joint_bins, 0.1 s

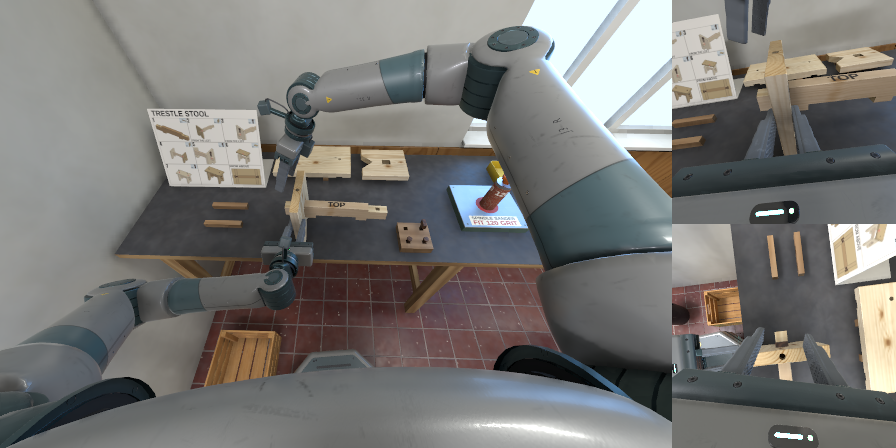R joints 99 10 -106 86 -78 55 4, 639 112 237, 6 35 -93, 94 -35 -7, 66. L joints 37 34 -87 129 149 88 83, 554 89 124, 94 -9 -34, -10 -99 0, 26. Torso joints 837. Base. Head -4 54. Camera 129 -4 702, 58 -4 -81, -7 -100 0

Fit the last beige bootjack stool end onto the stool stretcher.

122 141 132 133 128 115 130 139 128 128 128 128 128 128 128 31 128 128 128 128 128 128
